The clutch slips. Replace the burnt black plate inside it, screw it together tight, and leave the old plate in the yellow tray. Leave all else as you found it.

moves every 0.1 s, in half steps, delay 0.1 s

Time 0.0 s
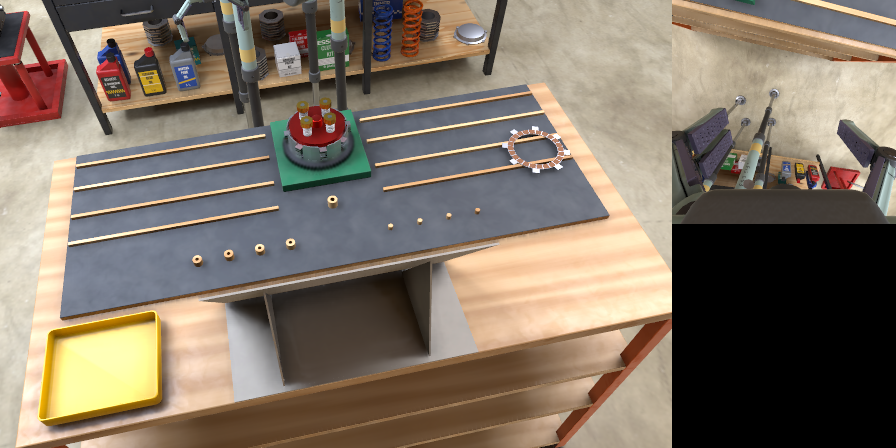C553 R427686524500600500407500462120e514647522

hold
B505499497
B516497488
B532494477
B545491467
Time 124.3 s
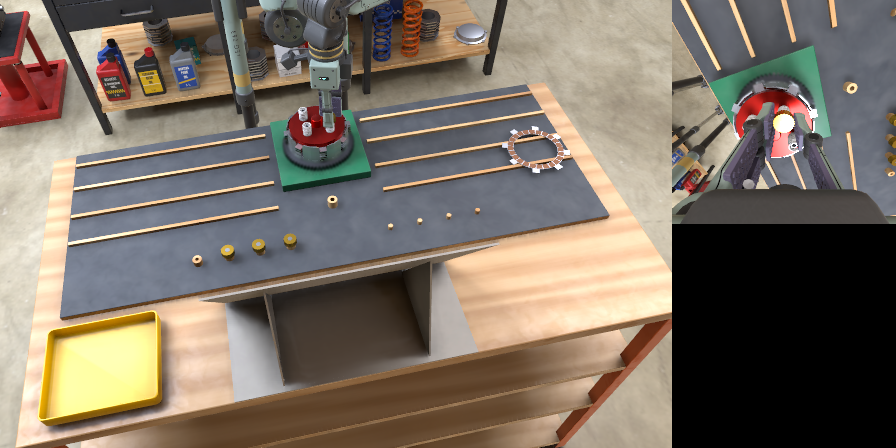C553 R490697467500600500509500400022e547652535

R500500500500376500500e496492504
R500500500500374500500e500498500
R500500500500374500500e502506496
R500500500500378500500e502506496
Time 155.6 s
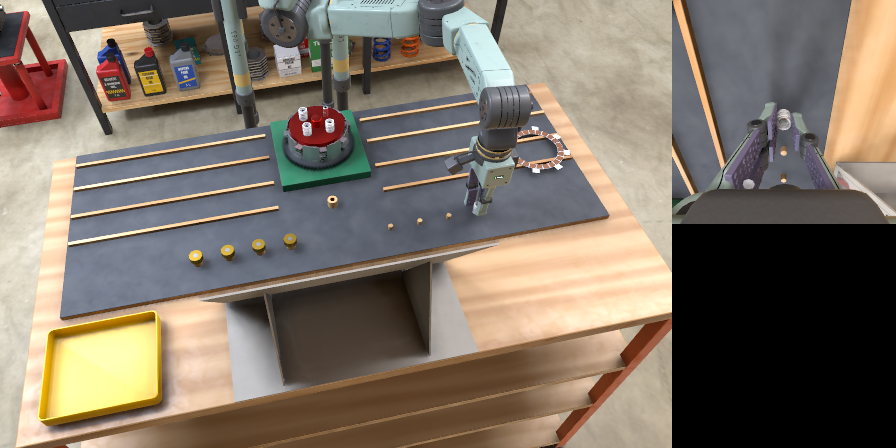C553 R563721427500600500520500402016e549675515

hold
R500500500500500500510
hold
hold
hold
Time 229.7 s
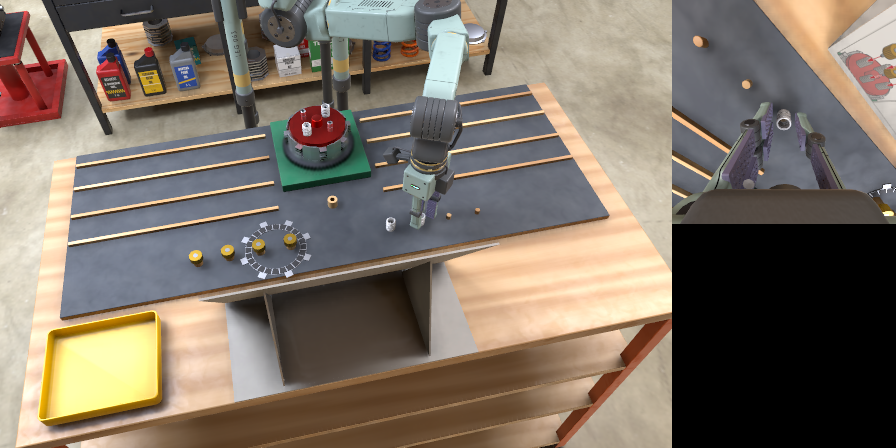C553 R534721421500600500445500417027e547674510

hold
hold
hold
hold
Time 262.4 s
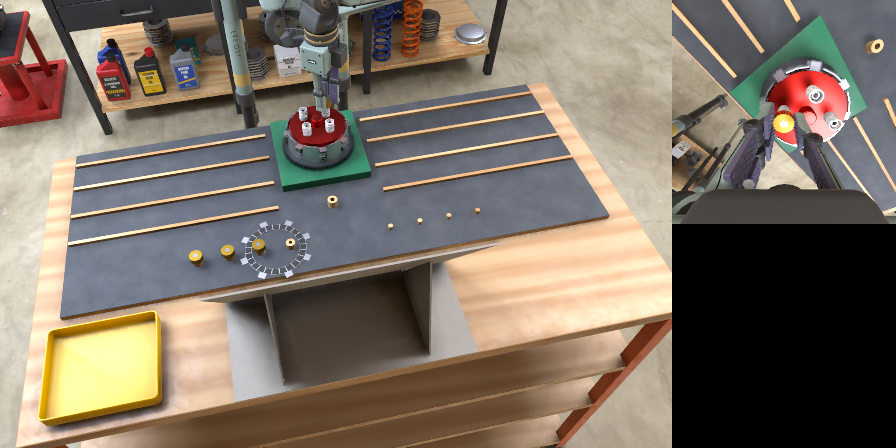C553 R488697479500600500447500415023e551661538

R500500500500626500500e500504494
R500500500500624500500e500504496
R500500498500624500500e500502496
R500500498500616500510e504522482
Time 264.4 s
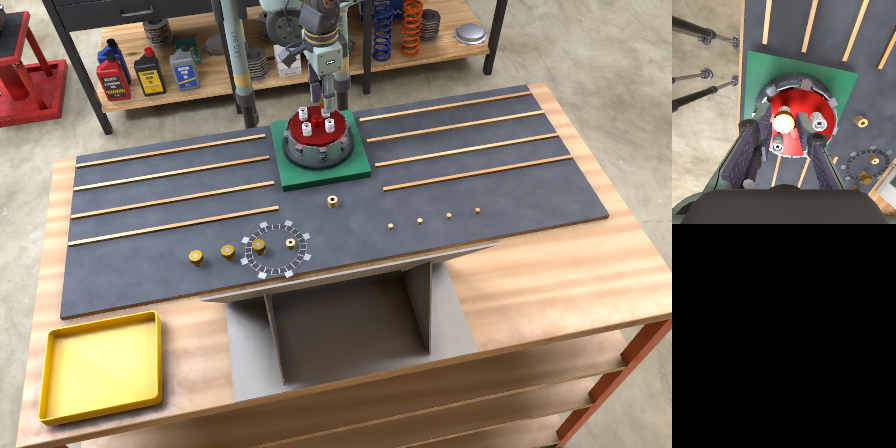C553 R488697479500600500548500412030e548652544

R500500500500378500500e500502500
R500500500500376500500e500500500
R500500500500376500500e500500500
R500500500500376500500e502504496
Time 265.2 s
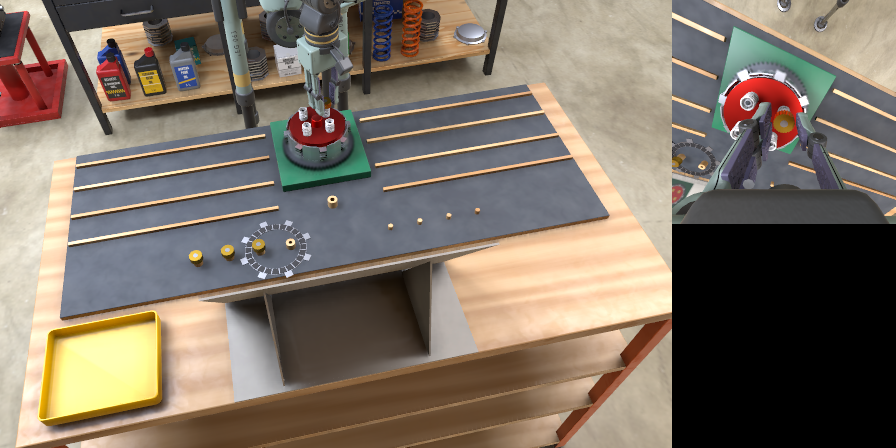C553 R488697479500600500568500573030e548653544

R500500500500374500500e500502496
R500500500500384500482e496494502
R500500500500420500500e496494504
R500500500500462500500e500502498
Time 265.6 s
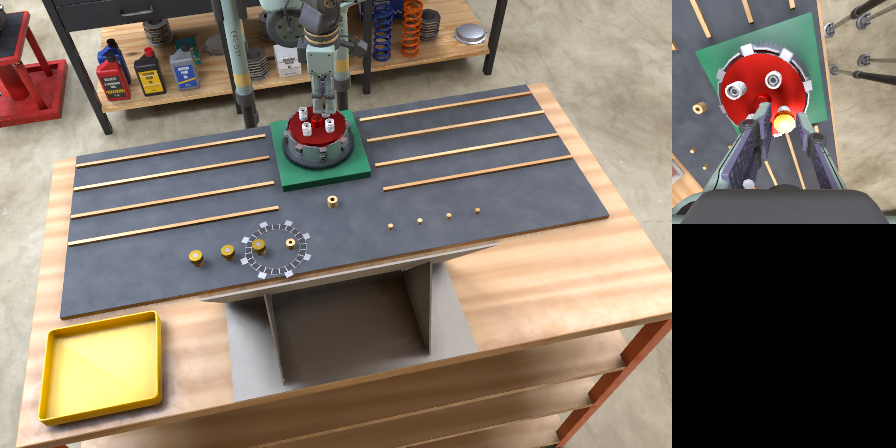C553 R488697479500600500490500599026e548652545

R500500498500488500500
hold
hold
R500500498500550500500
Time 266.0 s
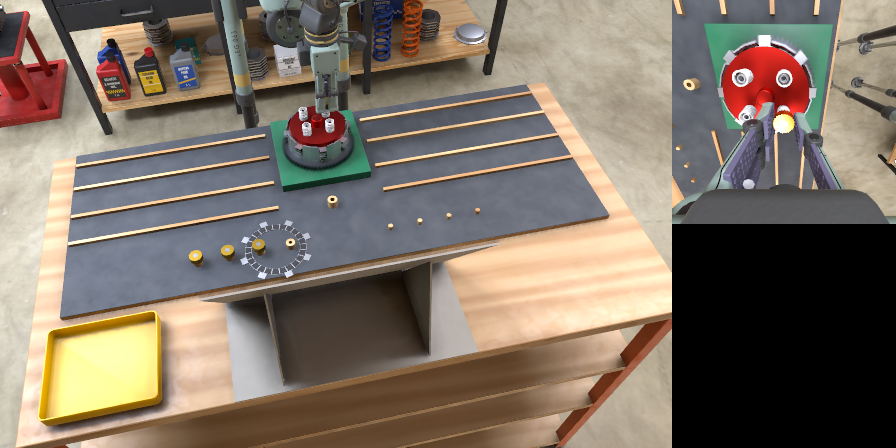C553 R488697479500600500480500598023e548653544

R500500498500600500500
R500500498500622500500e517550462
R500500498500626500500e506524480
R500500500500626500500e502508494
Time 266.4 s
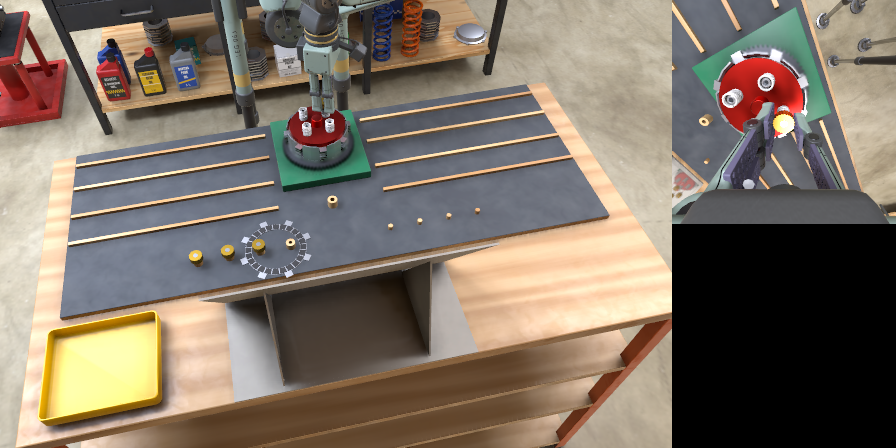C553 R488697479500600500544500590023e551661538

R500500500500628500500e500502498
R500500500500624500500e498494504
R500500500500622500500e498494504
R500500500500622500500e500500500
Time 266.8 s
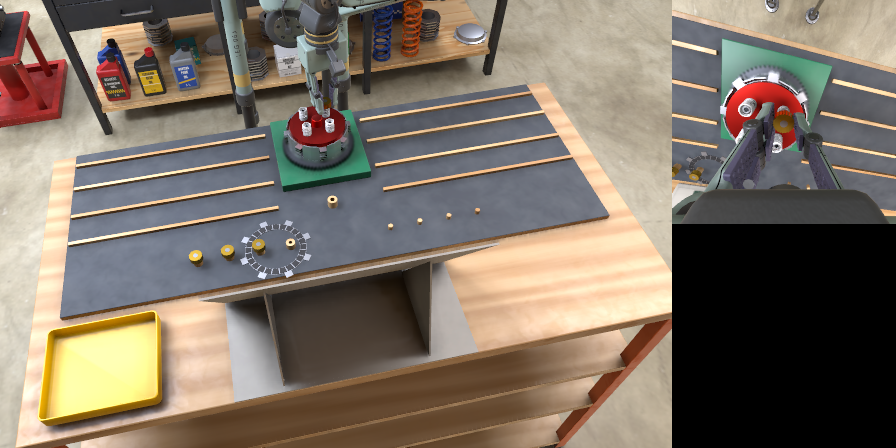C553 R488697479500600500595500531023e551661538

R500500500500624500500e500502498
R500500500500624500500e500504496
R500500500500624500500e500504496
R500500500500624500500e500502496
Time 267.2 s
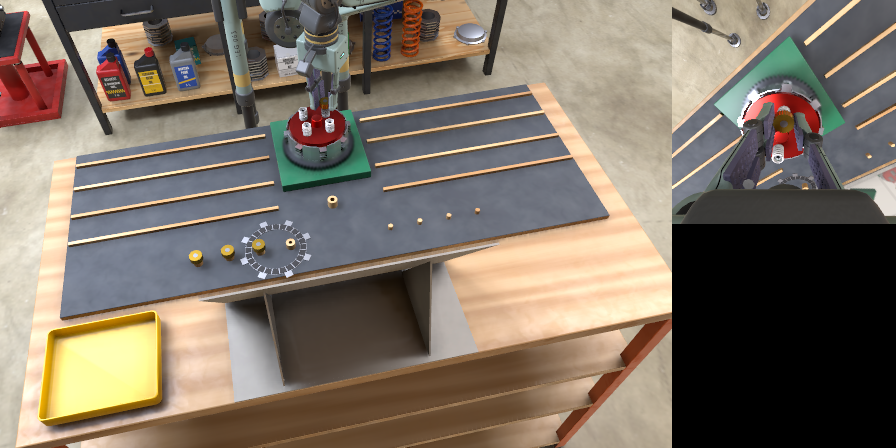C553 R488697479500600500584500446023e551661538

R500500500500626500500e500500498
R500500500500624500500e500500500
R500500500500624500500e496492504
R500500500500622500500e498492506
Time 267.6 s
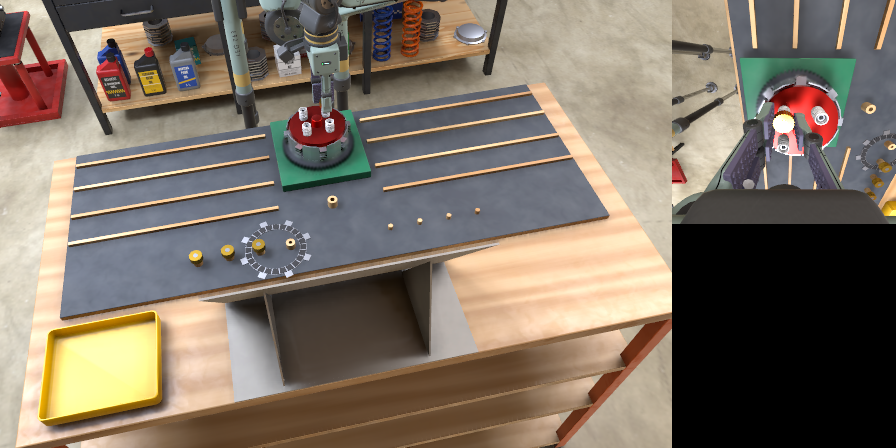C553 R488697479500600500499500400023e551661538

R500500500500624500500e498496502
R500500500500624500500e500502498
R500498500500624500500e502504498
R500498500500624500500e502506496
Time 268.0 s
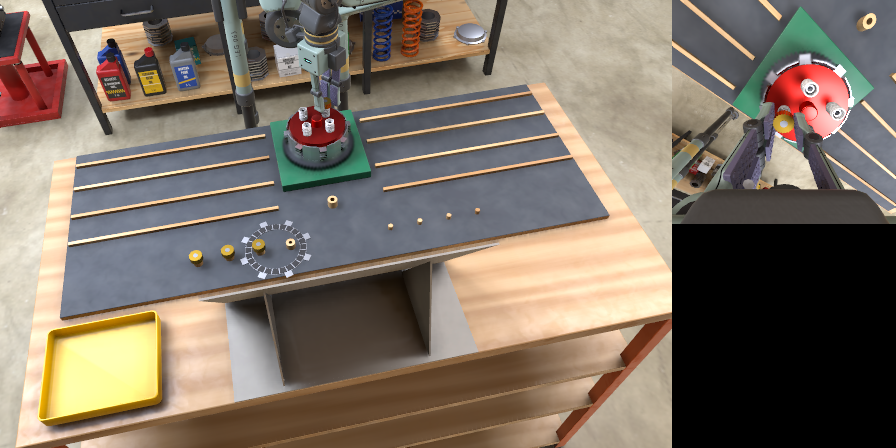C553 R488697479500600500422500438023e551661538

R500500500500626500500e502504498
R500498498500622500500e502502498
R500498498500616500510e506522482
R500498498500582500507
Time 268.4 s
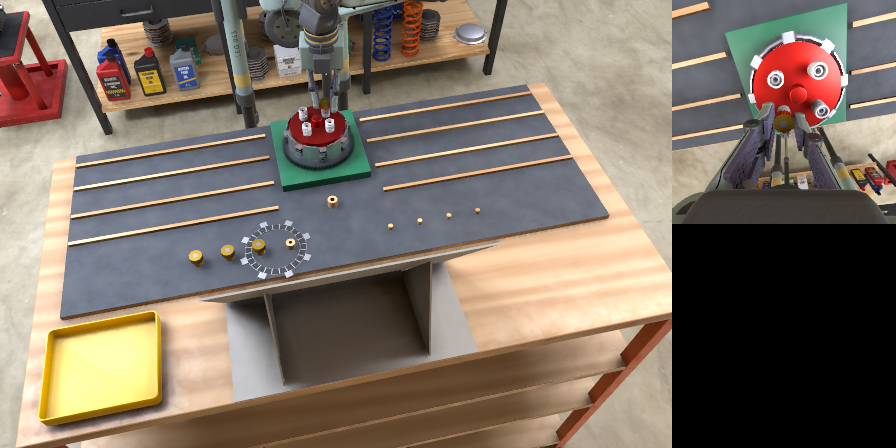C553 R488697479500600500402500522023e552664536

R500498498500532500500
R500500502500466500500
R500500502500414500500e487444544
R500500502500390500500
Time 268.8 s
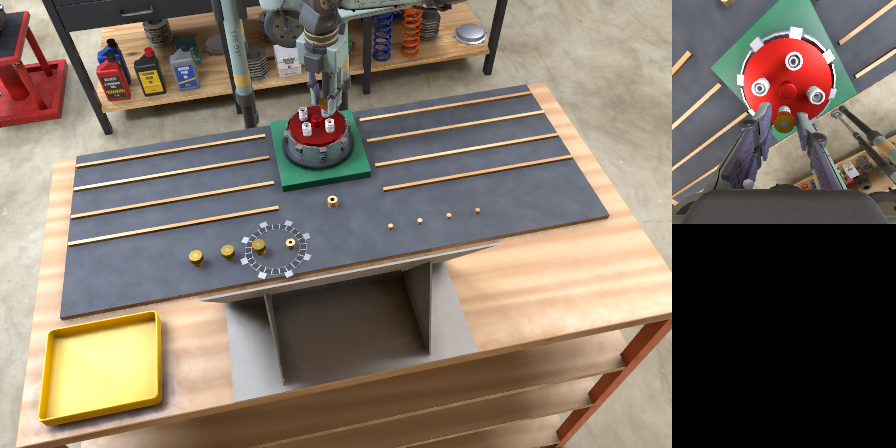C553 R488697479500600500404500528030e551661538

R500500500500386500500
R500500500500384500500e485464528
R500500500500386500500e494488510
R500500500500386500500e502502502
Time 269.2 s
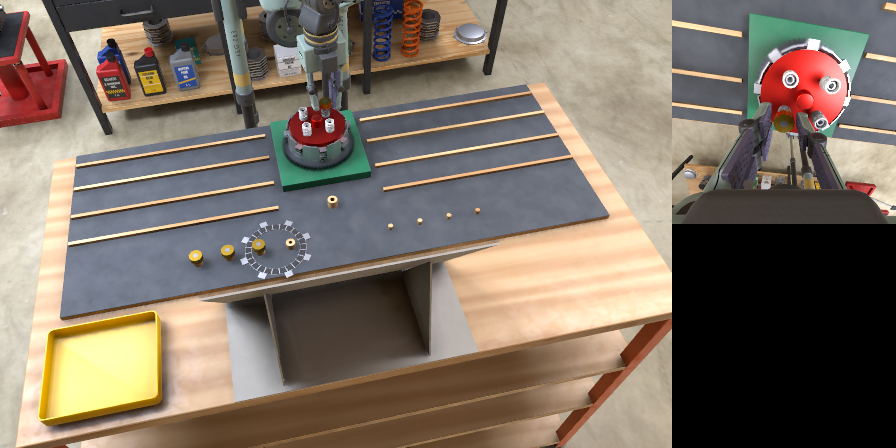C553 R488697479500600500415500448030e548652544

R500500500500384500500e502504498
R500500500498384500500e502504500
R500500498498384500500e502504500
R500500500500386500500e504506496
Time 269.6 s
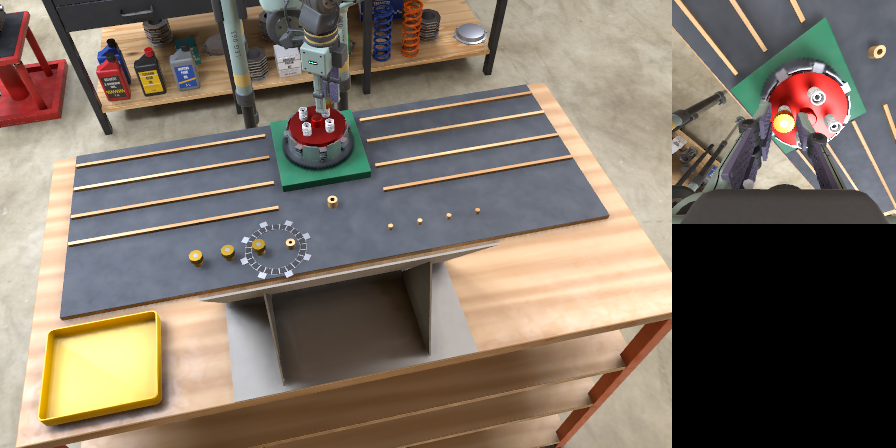C553 R488697479500600500481500402030e548652544

R500500500500386500500e500500500
R500500500500386500500e500500500
R500500500500384500500e498498502
R500500500500384500500e500500500
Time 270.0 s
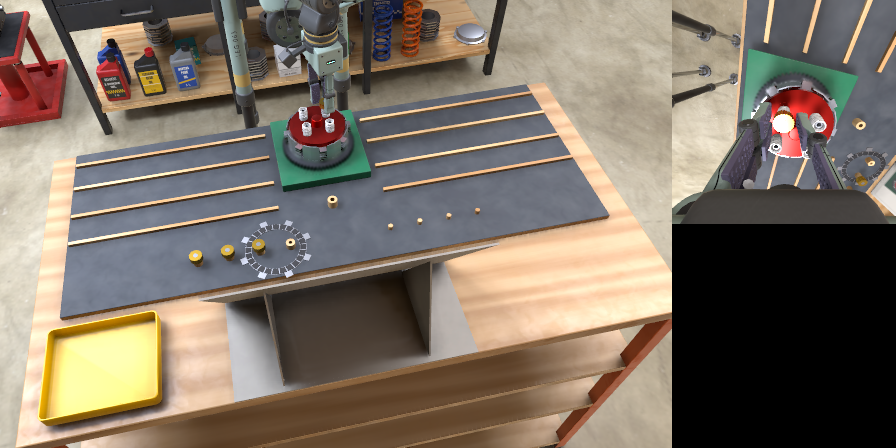C553 R488697479500600500550500414030e548653544

R500500500500384500500e502502498
R500500500500386500500e502500500
R500500500500386500500e502502500
R500500500500382500500e498496504
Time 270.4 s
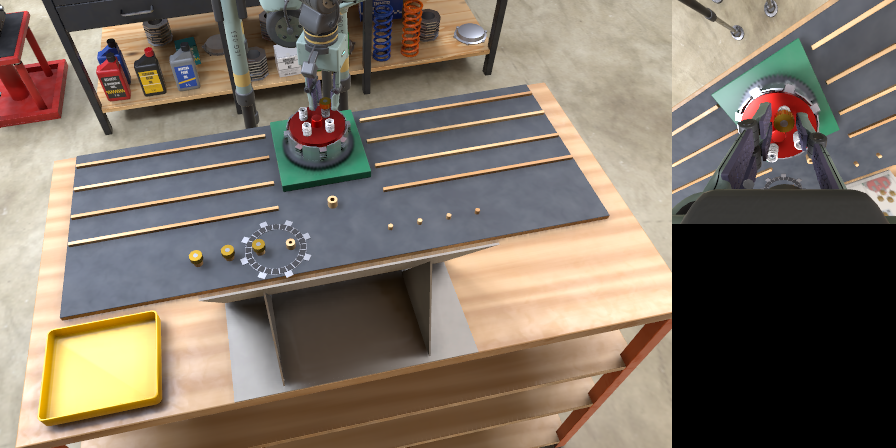C553 R488697479500600500599500489030e548653544

R500500500500392500482e498496504
R500500500500424500500e500500500
R500500500500470500500e506514492
R498500500500534500500
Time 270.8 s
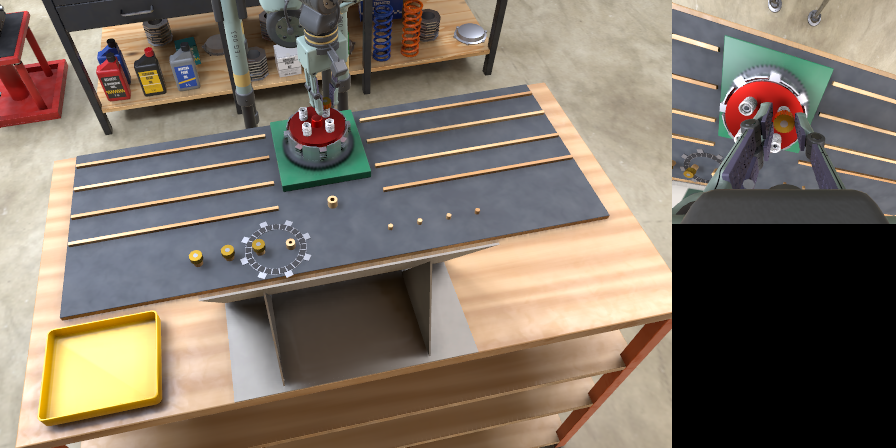C553 R488697479500600500586500551024e548653544

R500500500500586500500
R500500500500612500500e515544468
R500500500500620500500e506520486
R500500500500620500500e502508494
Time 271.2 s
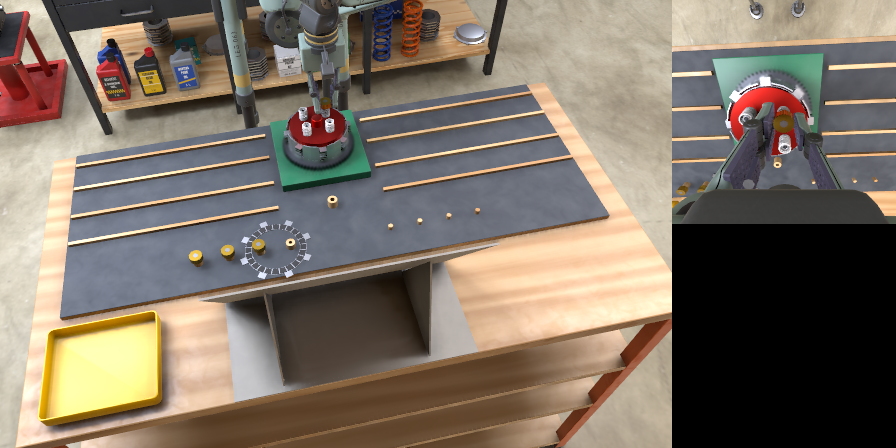C553 R488697479500600500600500505023e551661538

R500500500500616500500e502502500
R500500500500618500500e500496504
R500500500500618500500e498492506
R500500500500618500500e500502500
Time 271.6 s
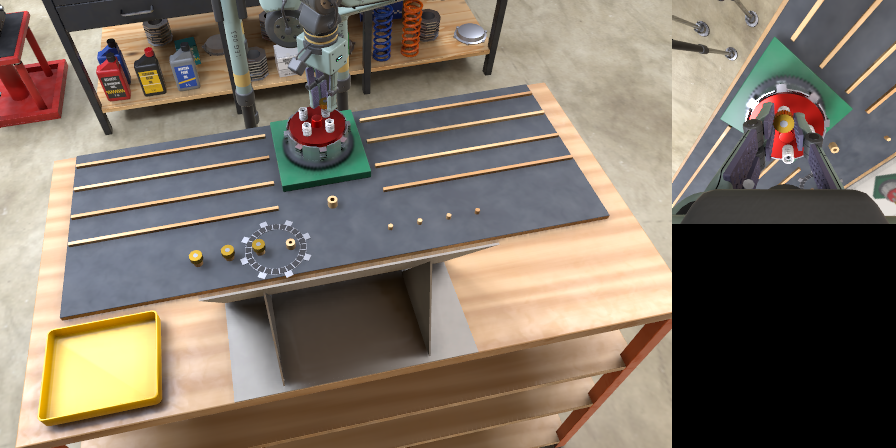C553 R488697479500600500570500429023e551661538

R500500500500616500500e502508494
R500500500500616500500e500502498
R500500500500618500500e500500500
R500500500500616500500e498498500
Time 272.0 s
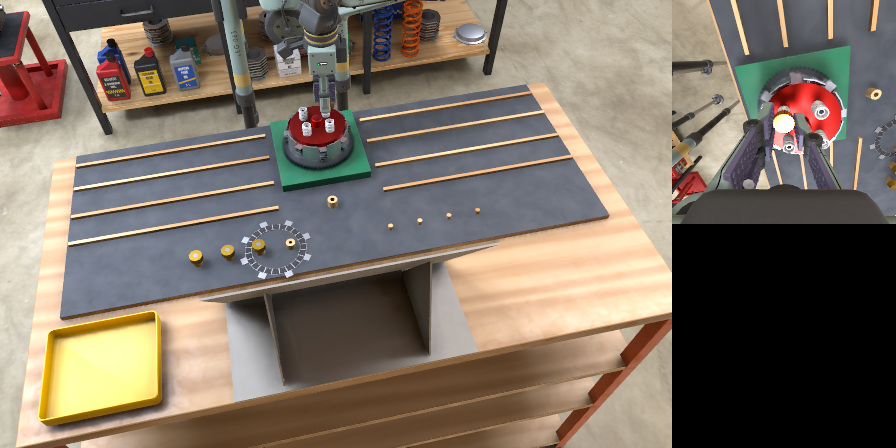C553 R488697479500600500482500402023e551661538

R500500500500616500500e498496502
R500500500500620500500e498496502
R500500500500620500500e498496500
R500500500500620500500e500504494
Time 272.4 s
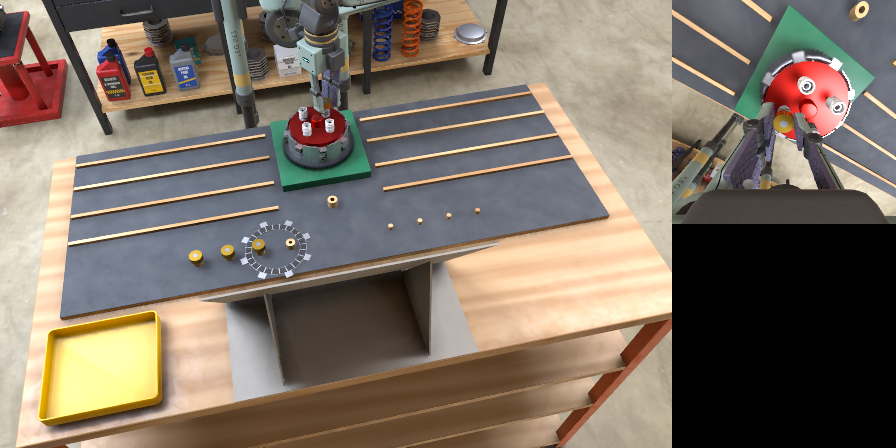C553 R488697479500600500415500448023e551661539

R500500500500616500500e502510492
R500500498500618500500e500506494
R500498498500610500500e504520484
R500498498500572500500
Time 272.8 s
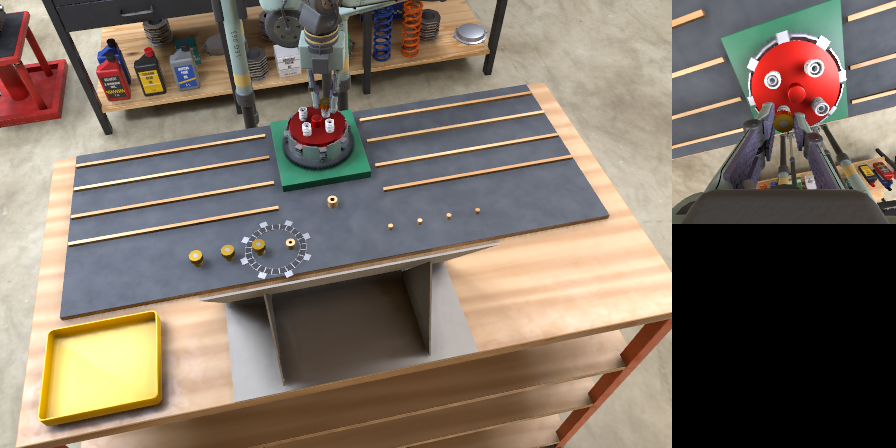C553 R488697479500600500404500527023e552663537

hold
hold
hold
R500498500500502500510
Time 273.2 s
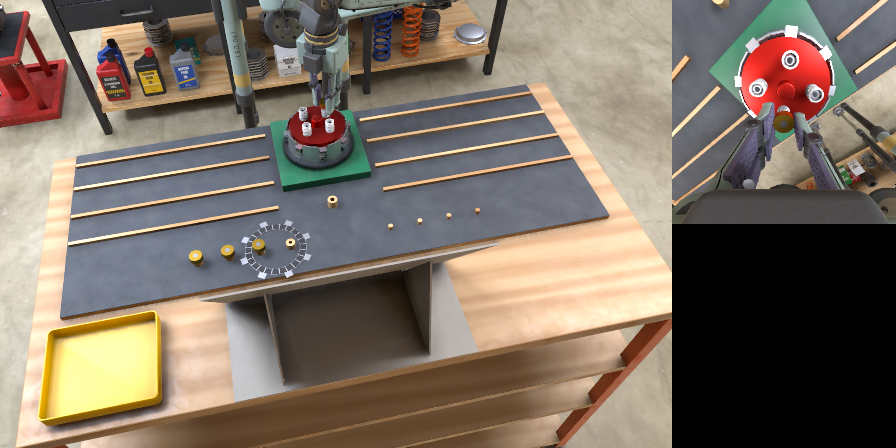C553 R488697479500600500412500547023e552665535

R500498500500500500508
hold
hold
R500492500
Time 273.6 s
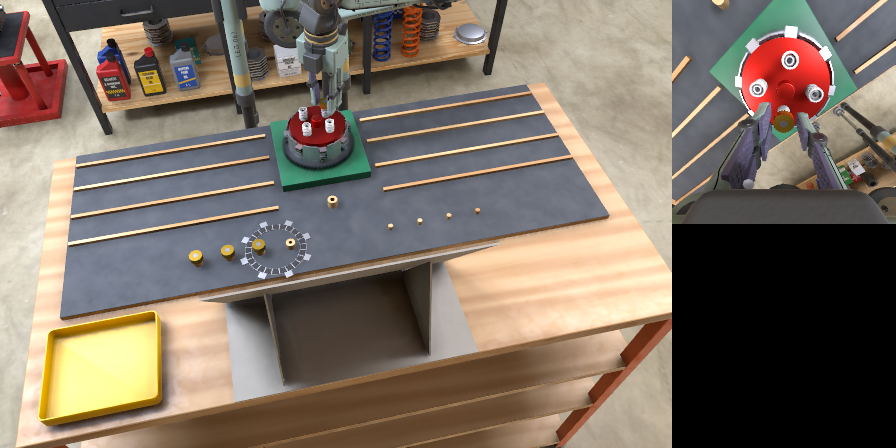C553 R488697479500600500412500548031e552665535

R500474500
R496462492500496500500
R490460480500488500500e484460486
R483470458500466500500e474444479
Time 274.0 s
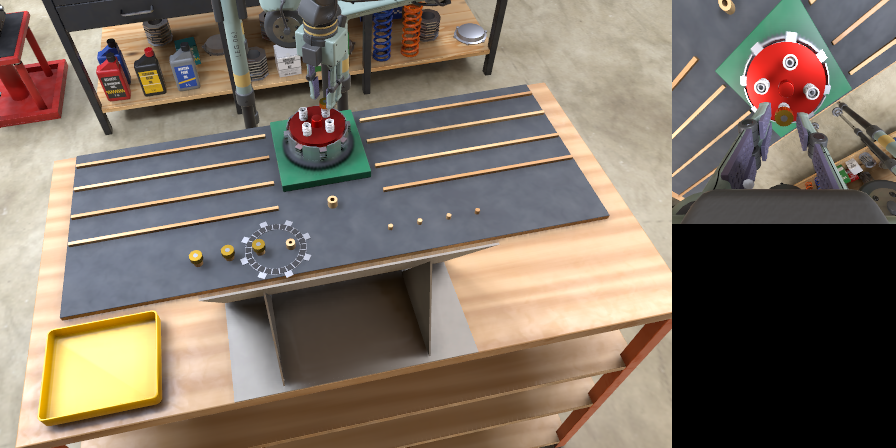C553 R487691478500600500411500546031e551663534

R473488435500436500500e465432471
R464502415500416500500e457436453
R458508403498410500500e462472417
R456514395498410498500e464504393
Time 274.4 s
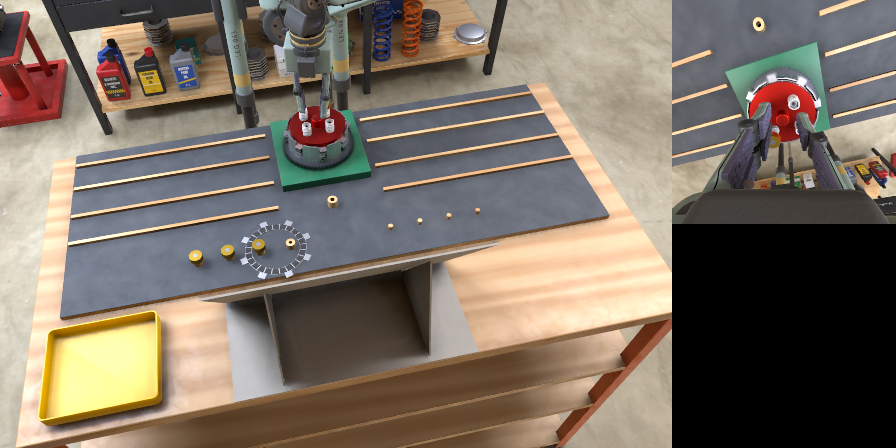C553 R480689461500600501400500492031e542649522

R456522395498412500500e462514393
R454528397498408500500e460520399
R458534405498402500500e458512417
R460540409498400500500e458518425
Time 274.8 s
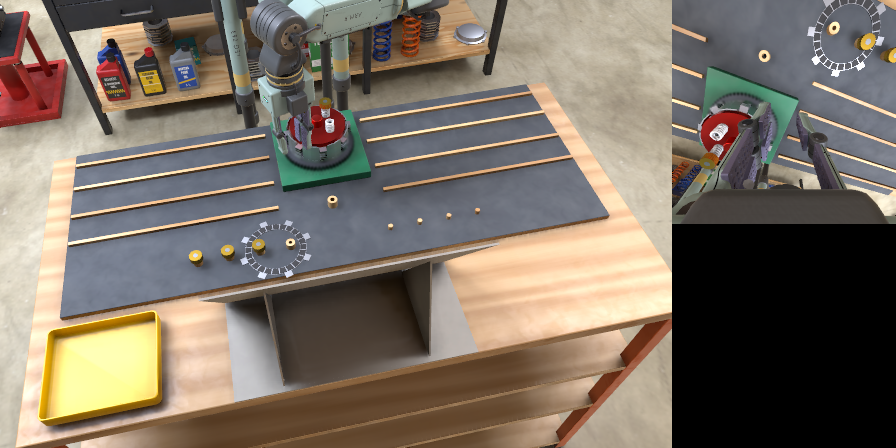C553 R472693442500600501420501440031e536651506

R460544407498402500500e453520427
R458548407498406500500e447512433
R458550403498406500500e443520431
R460548407498412500500e445534431
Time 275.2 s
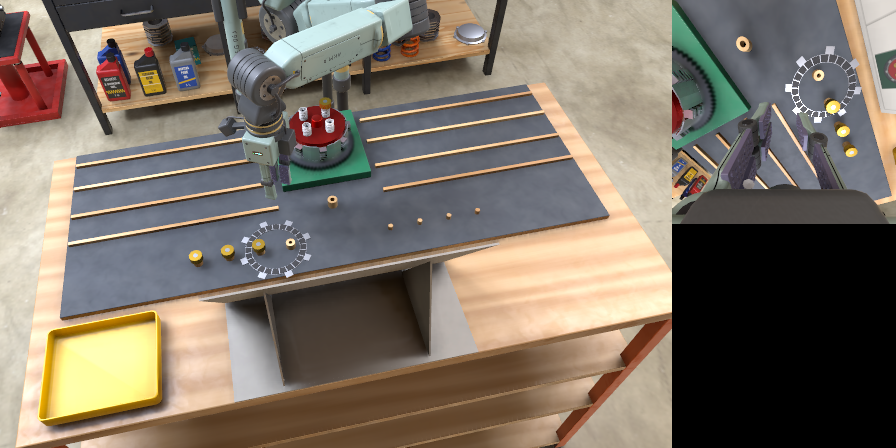C553 R463703423500600501478501402031e526654490

R466544419498422500500e447532441
R473536435498438498500
R481524456496456498500
R487516474498474500500
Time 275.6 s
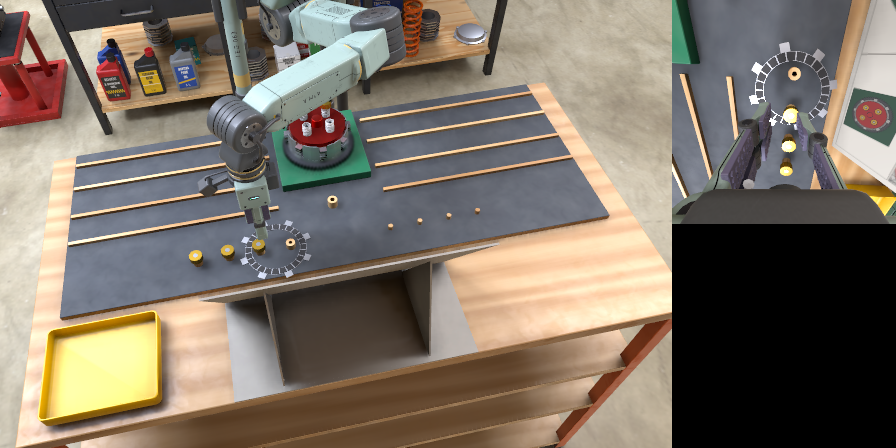C553 R457710407500600501529501404031e514660477

R494508488498488502500
hold
hold
hold
